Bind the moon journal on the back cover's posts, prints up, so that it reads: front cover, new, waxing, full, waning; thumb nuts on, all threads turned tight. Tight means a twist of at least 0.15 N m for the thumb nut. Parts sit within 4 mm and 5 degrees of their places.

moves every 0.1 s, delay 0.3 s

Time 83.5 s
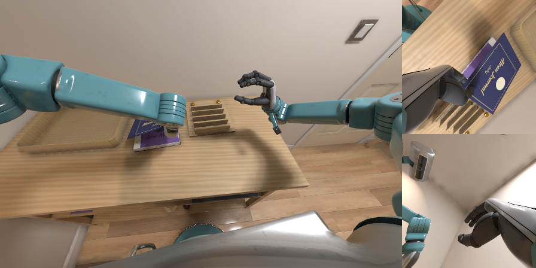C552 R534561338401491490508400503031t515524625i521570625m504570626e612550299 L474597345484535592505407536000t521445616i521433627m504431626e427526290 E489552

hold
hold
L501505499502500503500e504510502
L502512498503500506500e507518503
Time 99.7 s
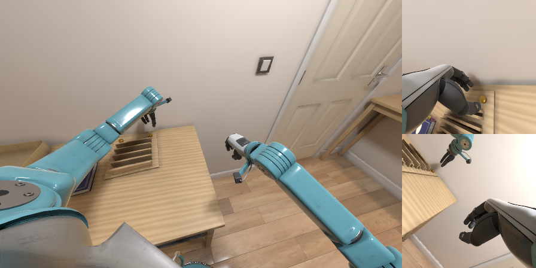C542 R533604337498594533464468588021t515529624i521565626m504565625e590590249 L432614396499600503585502447041t515481624i524425625m506426625e420576317 E528542

R500500500
L500502501
L499510502
L498519504
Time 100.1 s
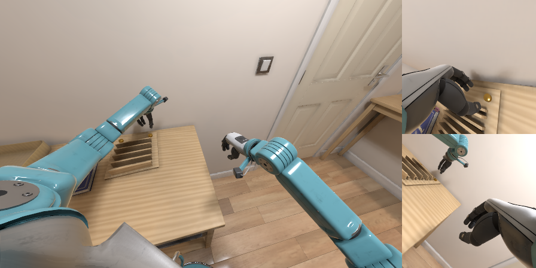C542 R530603336489595528465470589021t515529624i521565626m504565625e589589250 L429615395500600500590500456041t515481624i524425625m506426625e421576317 E528542

L497524505
L496524505
L497523504
L498521503
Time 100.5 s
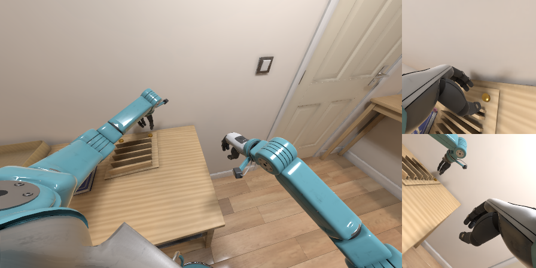C542 R530603336489595528465470589021t515529624i521565626m504565625e589589250 L428619396500600500589500455041t515481624i524425625m506426625e422577317 E528542

L499519502
L500517501
L500513500
L500509500
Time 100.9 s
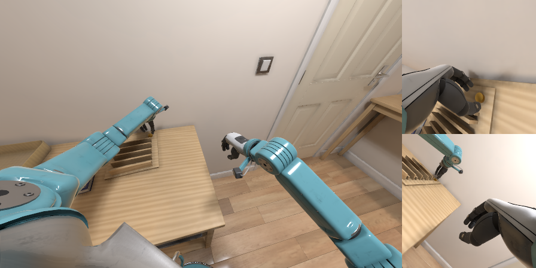C542 R530603336489595528465470589021t515529624i521565626m504565625e589589250 L427629398500600500589500455041t515481624i524425625m506426625e425580317 E528542

L500505500
hold
L500500500
hold
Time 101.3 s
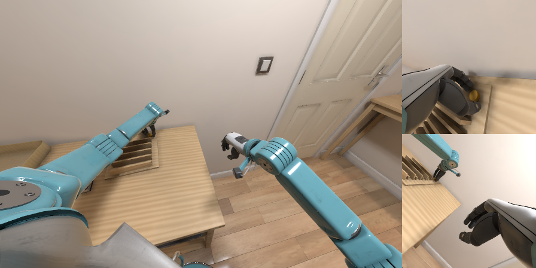C542 R530603336489595528465470589021t515529624i521565626m504565625e589589250 L427635398500600500589500455041t515481624i524425625m506426625e427581317 E528542

Lt500498500i500502500m500503500
Lt500495501i500504500m500505500
Li500504500m500505500
Li500504500m500505500
Lt500495500i500504500m500505500
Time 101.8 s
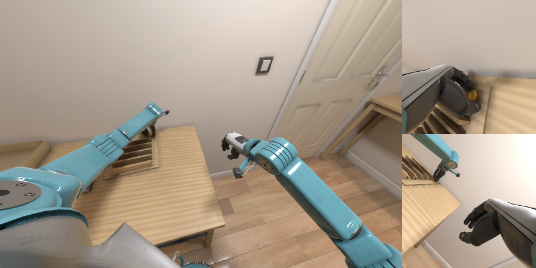C542 R530603336489595528465470589021t515529624i521565626m504565625e589589250 L427635398500600500589500455039t516480624i524426625m506427625e427581317 E528542

Lt500495500i500504500m500505500
Lt499494500i500504500m500505500
Lt499495500i500504500m500505500
Lt500495500i500504500m500505500
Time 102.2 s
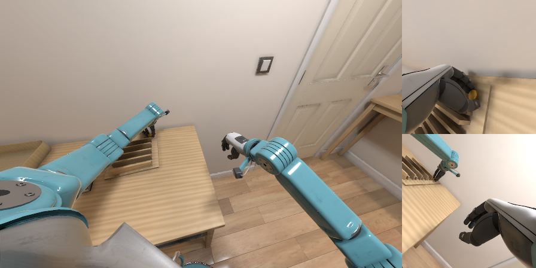C542 R530603336489595528465470589021t515529624i521565626m504565625e589589250 L427635398500600500589500455028t516475625i524431625m506433625e427581317 E528542

Lt500500499i500504500m500500499
Li500504500m500500499
Lt500494499i500501500m500503499
Lt501487497i500502499m500506498
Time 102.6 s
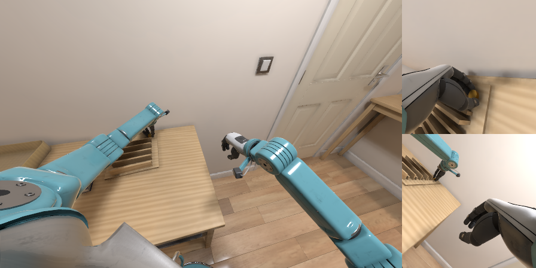C542 R530603336489595528465470589021t515529624i521565626m504565625e589589250 L427635398500600500589500455020t515471625i524436625m506437626e427581317 E528542

Lt501484497i499503499m500507498
Li499504498
Li499505498m500507497
Lt501488496
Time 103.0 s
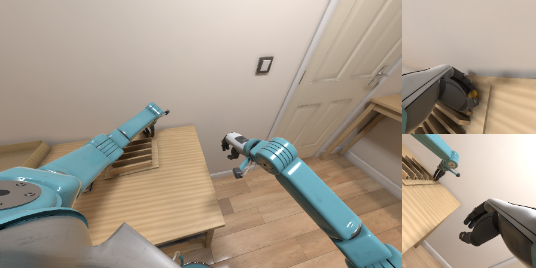C542 R530603336489595528465470589021t515529624i521565626m504565625e589589250 L427635398500600500589500455018t515470625i524436625m506437626e427581317 E528542

Lm500508497
L500499500
L501491499
L503483497
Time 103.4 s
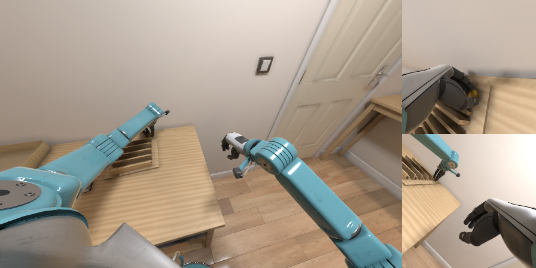C542 R530603336489595528465470589021t515529624i521565626m504565625e589589250 L427635398500600500589500455018t515469625i524436625m506437625e427581317 E528542

L507475494
L511472490500501500500t500486496e488494499
L518472483500505500500t500485496i499506499m499508497
L526475476499511500500t501484495m499509496
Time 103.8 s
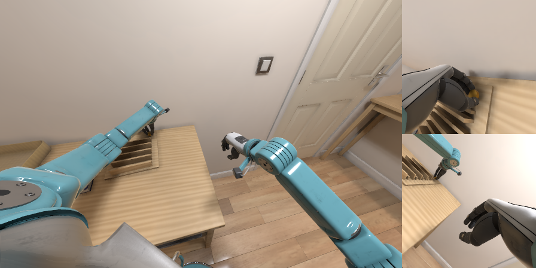C542 R530603336489595528465470589021t515529624i521565626m504565625e589589250 L428630397500600500589500455018t516470624i524436625m507438625e426581316 E528542

L534482468499517500500t501483495i499507498
L540490463499523500500m500510496
L543496459499527500500
L545499458499529500500e484502487
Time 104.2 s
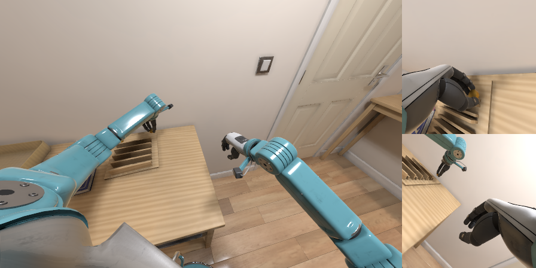C542 R530603336489595528465470589021t515529624i521565626m504565625e589589250 L437619389500600500584500446017t516469624i524436625m506438625e419580314 E528542

L546500457499530500500e487501490
L543501459499528500500
L528501474499518499500
hold
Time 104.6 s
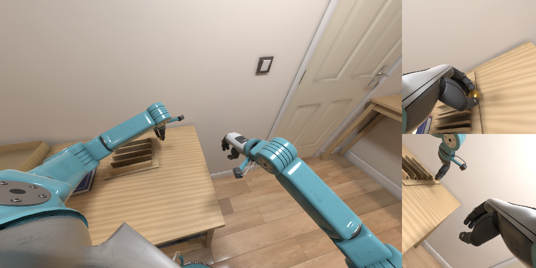C542 R530603336489595528465470589021t515529624i521565626m504565625e589589250 L455617372499600501556501417017t516469624i524437625m506438625e412582308 E528542

hold
L500500500
B500501500
B497505503
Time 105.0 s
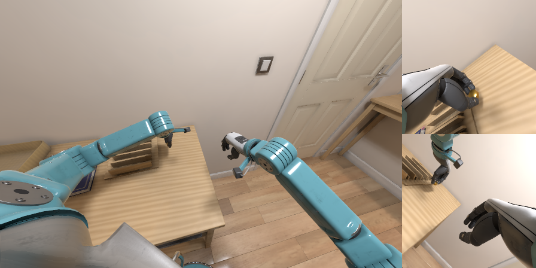C542 R530603336489595528465470589021t515529624i521565626m504565625e589589250 L465617363500600500538500407017t516469624i524437625m506438625e410582306 E528542

B493512508
B488520513
B484528518
B479535523
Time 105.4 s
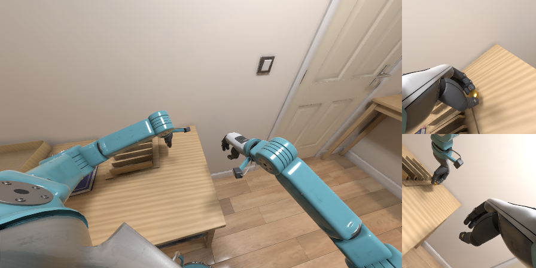C542 R530603336489595528465470589021t515529624i521565626m504565625e589589250 L465617363500600500538500407017t516469624i524437625m506438625e410582306 E528542

B475541527
B472547530
B469551533
B467554535
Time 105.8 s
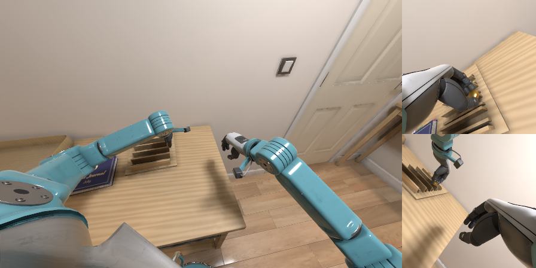C542 R530603336489595528465470589021t515529624i521565626m504565625e592589249 L465617363500600500538500407017t516469624i524437625m506438625e413582307 E528542

B466556537
B465557537
B465556537
B466555536
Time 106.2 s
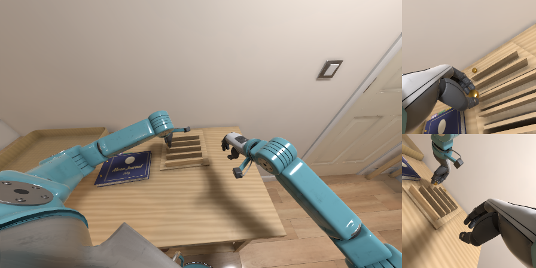C542 R530603336489595528465470589021t515529624i521565626m504565625e593589249 L465617363500600500538500407017t516469624i524437625m506438625e415582307 E528542

B468552534
B471548531
B474543528
B478538525
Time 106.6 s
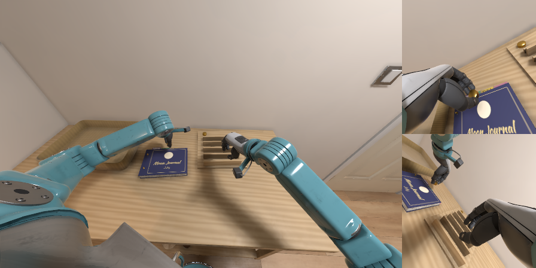C542 R530603336489595528465470589021t515529624i521565626m504565625e593589249 L465617363500600500538500407017t516469624i524437625m506438625e415582307 E528542

B482531520
B486523515
B491515510
B496507505
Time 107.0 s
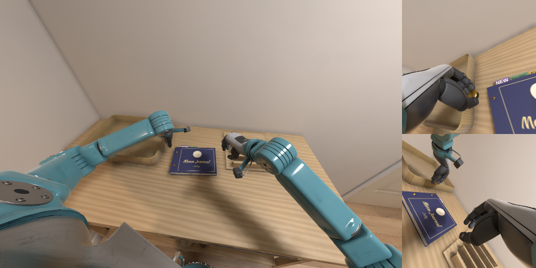C542 R530603336490595528465470589021t515529624i521565626m504565625e592589250 L465617363500600500538500407017t516469624i524437625m506438625e413582307 E528542

hold
hold
hold
hold
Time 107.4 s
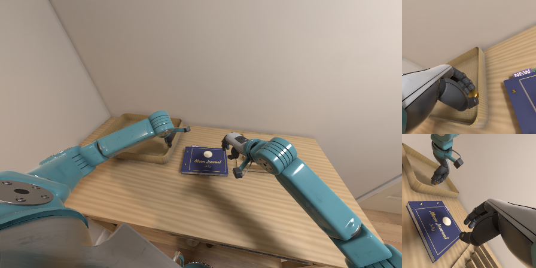C542 R530603336489595528465470589021t515529624i521565626m504565625e589589250 L465617363500600500538500407017t516469624i524437625m506438625e410582306 E528542

L509503491500506500500
R500503502 L520507482500513500500
R500518511500497500500 L524508477500516500500
R497533520499493500500 L524508477500515500500
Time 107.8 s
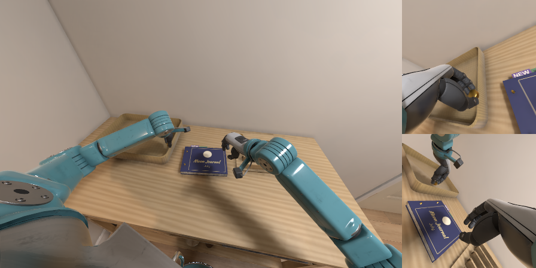C542 R530603336489595528465470589021t515529624i521565626m504565625e589589250 L465617362500600500537500407017t516469624i524437625m506438625e410582306 E528542

R491539520499494500500 L523508478500515500500
R484537515500496500500 L523508479500515500500
R481534508 L521509480500514499500
R482529504 L517509483499512499500
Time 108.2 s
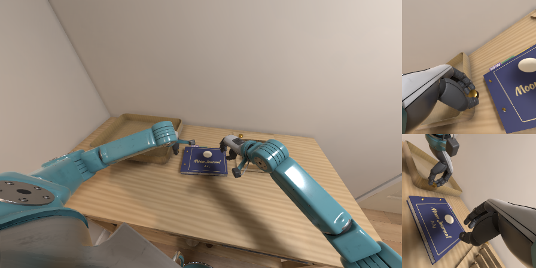C542 R529610341488596527461471587021t515529624i521565626m504565625e587590251 L474620354500600500518500402017t516469624i524437625m506438625e411585305 E528542

R487524502 L512510488499508500500t500484495m499510495
R493520501 L508511493500505500500
R498512500 L504507497
L501502499
